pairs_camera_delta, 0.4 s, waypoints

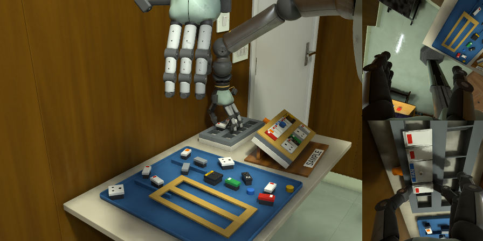R 165 11 1485, 3 94 34, 77 20 -61, 42, tips 0 -30 145, 23 78 145, 0 29 147, -23 77 145. L 25 -73 597, 2 94 35, 28 -34 90, 126, tips 0 76 145, 23 -74 147, 0 -74 147, -23 -74 147. Base. Camera 598, -2 -94 -35

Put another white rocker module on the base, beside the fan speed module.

R: position x=+1 y=-9 z=-4 grip=+6 thumb thumb_x=+0 thumb_y=-4 thumb_z=+0 index index_x=+0 index_y=+0 index_z=+0 middle middle_x=+0 middle_y=+3 middle_z=+0 ring ring_x=+0 ring_y=+0 ring_z=+0 | L: position x=+0 y=+0 z=+0 rotation rx=-0.1 ry=+0.0 rz=+0.0 | base forward=+0 left=+0 turn_left=+0.0
